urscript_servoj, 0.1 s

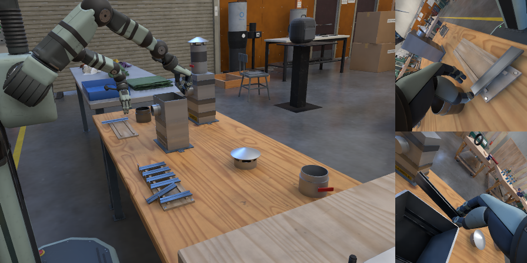R joints 136 -1 32 83 29 -13 7, 624 -39 255, 3 14 -99, 100 -8 2, 0, tips 12 33 105, 20 45 106, 5 45 105, -9 36 47. L joints 108 53 25 57 29 -70 -152, 465 449 65, 0 0 -100, 0 100 0, 32, tips 12 -16 104, 20 -62 106, 6 -61 105, -8 -34 55. Torso joints 677. Base. Camera 149 -1202 521, 39 85 -34, 90 -43 -4
servoj([2.3705, -0.0192, 0.5666, 1.4542, 0.5070, -0.2244, 0.1166]) # right
rq_move(255) # right
set_thumb([0.012, 0.033, 0.105]) # right
set_index([0.020, 0.045, 0.106]) # right
set_middle([0.005, 0.045, 0.105]) # right
set_ring([-0.009, 0.036, 0.047]) # right
servoj([1.8837, 0.9206, 0.4375, 0.9974, 0.5133, -1.2202, -2.6534]) # left
rq_move(152) # left
set_thumb([0.012, -0.016, 0.104]) # left
set_index([0.020, -0.062, 0.106]) # left
set_middle([0.006, -0.061, 0.105]) # left
set_ring([-0.008, -0.034, 0.055]) # left
set_torso([0.677])
set_base([0.000, 0.000, 0.0000])

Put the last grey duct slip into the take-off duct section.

servoj([2.3748, -0.0666, 0.5435, 1.4364, 0.5140, -0.2304, 0.0671]) # right
set_thumb([0.015, 0.048, 0.098]) # right
set_index([0.018, 0.035, 0.102]) # right
set_middle([0.005, 0.039, 0.103]) # right
servoj([1.8285, 0.9162, 0.4601, 0.9655, 0.4808, -1.2215, -2.6439]) # left
rq_move(153) # left
set_middle([0.006, -0.062, 0.105]) # left
set_base([0.000, 0.000, 0.0001])
